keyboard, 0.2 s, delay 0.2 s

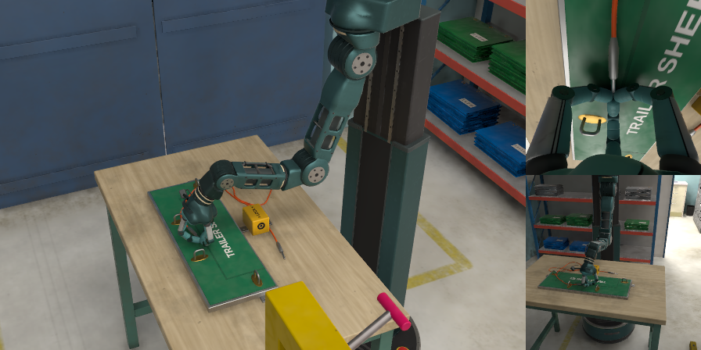R -179 1306 1594, 0 100 1, 100 0 9, 1, tips 0 -10 137, 9 5 137, -5 3 135. Base. Camera 2148, 0 56 83, 100 0 0

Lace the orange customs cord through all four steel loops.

> d4 s3 q1 x1
